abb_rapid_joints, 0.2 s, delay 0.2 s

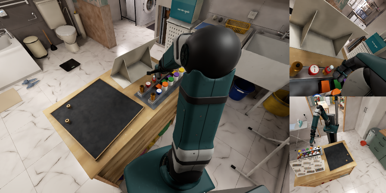R joints 15 14 122 7 0, 554 -116 198, 0 0 -100, 97 -25 0, 40, tips 15 19 124, 24 74 125, 7 74 125. Torso joints 713. Base. Head -18 52. Camera 12 149 778, 59 -19 -79, -31 -95 0
MoveAbsJ [14.8,14.5,121.6,6.9,-0.3], vmax, fine, tool0;
g_MoveTo 40.2;
Set_thumb [15.1,19.0,124.2];
Set_index [24.0,74.4,125.4];
Set_middle [6.5,74.0,125.3];
Set_torso [712.8];
Set_base [0.0,0.0,0.0];
Set_head [-18.2,51.8];

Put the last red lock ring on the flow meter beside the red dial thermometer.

Stop;
